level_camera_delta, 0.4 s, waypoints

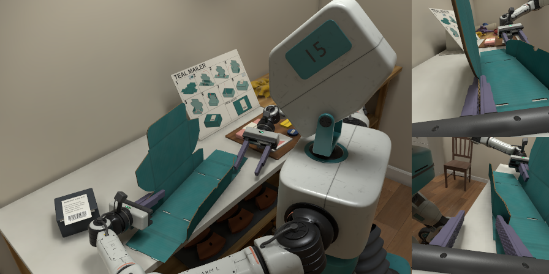R 108 771 1024, -45 40 -79, -87 0 50, 69. L -189 755 887, 49 23 84, 87 0 -50, 2. Base. Camera 1606, -3 52 85, 100 5 0

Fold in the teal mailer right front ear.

R440501482494501504501 L500504500500500500498 B500500500
